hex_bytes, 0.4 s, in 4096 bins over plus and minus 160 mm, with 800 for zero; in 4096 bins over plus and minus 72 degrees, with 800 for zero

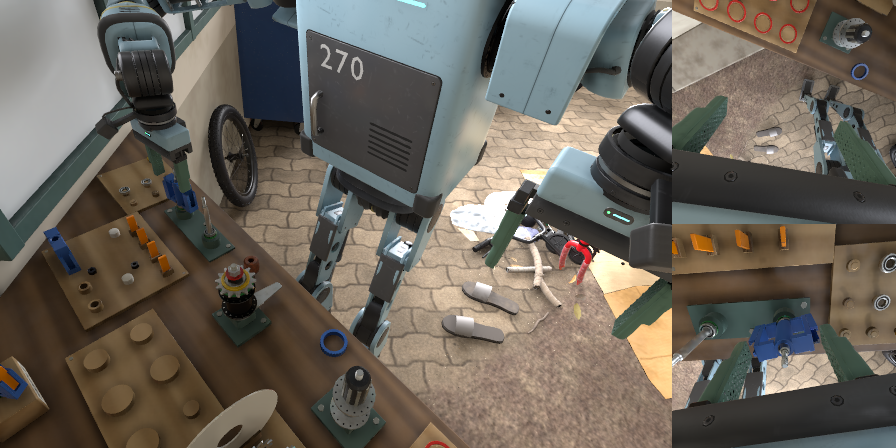R -290 494 623, -1 100 -2, -80 0 60, 71. L 232 278 223, 0 100 0, -78 0 62, 110. Base. Camera 1427, 6 69 72, 100 -8 0

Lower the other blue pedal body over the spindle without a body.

C3F8F17667FF8508625A5800800800800800800000800800800
